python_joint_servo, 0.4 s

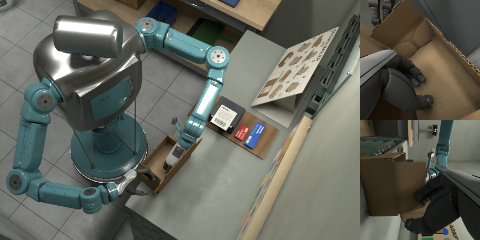R joints 45 46 -32 105 112 -53 -102, 528 -122 954, 60 55 -59, -41 84 36, 39, tips 15 19 124, 21 72 125, 4 75 126. L joints 101 30 -105 97 98 -39 -12, 501 25 867, -3 0 -100, -27 96 1, 28, tips 15 -26 124, 21 -68 125, 4 -70 124. Torso joints 239. Base. Camera 829 -365 2209, -30 36 -88, 67 74 8
right.servo_j([0.786, 0.808, -0.552, 1.835, 1.957, -0.918, -1.772])
right.gripper.move(0.039)
right.move_thumb(0.015, 0.019, 0.124)
right.move_index(0.021, 0.072, 0.125)
right.move_middle(0.004, 0.075, 0.126)
left.servo_j([1.771, 0.519, -1.835, 1.687, 1.716, -0.689, -0.211])
left.gripper.move(0.028)
left.move_thumb(0.015, -0.026, 0.124)
left.move_index(0.021, -0.068, 0.125)
left.move_middle(0.004, -0.070, 0.124)
torso.move(0.239)
base.move(0.000, 0.000, 0.000)

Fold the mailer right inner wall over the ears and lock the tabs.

right.servo_j([0.766, 0.825, -0.665, 1.988, 1.652, -0.687, -1.456])
right.gripper.move(0.042)
right.move_index(0.020, 0.077, 0.126)
left.servo_j([1.754, 0.551, -1.847, 1.728, 1.651, -0.622, -0.190])
left.gripper.move(0.044)
left.move_thumb(0.015, -0.017, 0.125)
left.move_index(0.021, -0.077, 0.126)
left.move_middle(0.004, -0.076, 0.126)
